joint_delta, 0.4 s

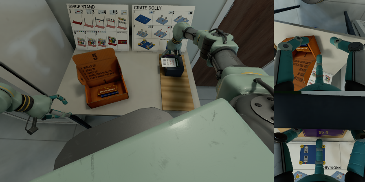R joints 66 42 -86 38 101 -64 -22, 621 -518 36, 23 -10 -97, 79 60 13, 77, tips 0 -54 148, 63 39 146, -11 6 146. L joints 63 62 -80 123 101 -79 1, 400 218 141, 6 -33 -94, -17 93 -34, 60, tips 0 38 147, 33 -19 147, -33 -19 147. Torso joints 497. Base. Head -23 60. Camera 87 -26 675, 45 -19 -87, -38 -92 0

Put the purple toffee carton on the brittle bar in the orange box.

R527533496567491465551484t500510499i498498500m500500500 L500500500501500500500501t500500500i500500500m500499500 B500500500 E501500
